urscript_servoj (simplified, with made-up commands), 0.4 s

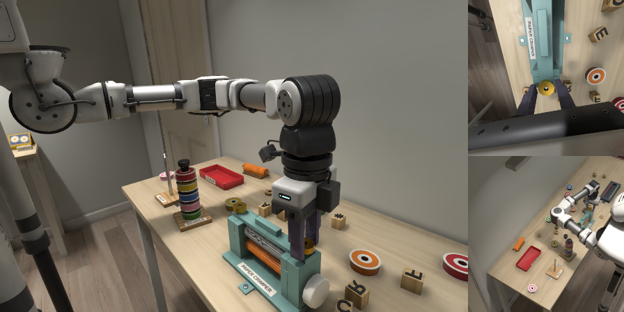R joints 6 88 89 100 92 91 152, 522 -431 121, -1 0 -100, 98 19 -1, 37. Torso joints 674. Base. Camera 252 -650 389, 53 79 -32, 81 -58 -8
servoj([0.1122, 1.5278, 1.5606, 1.7494, 1.6042, 1.5828, 2.6608])
rq_move(169)
set_torso([0.674])
set_base([0.000, 0.000, 0.0000])

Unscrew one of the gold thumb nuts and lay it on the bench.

servoj([0.1130, 1.5251, 1.5576, 1.7511, 1.6120, 1.5870, 2.3433])
rq_move(255)
set_base([0.000, 0.000, -0.0001])
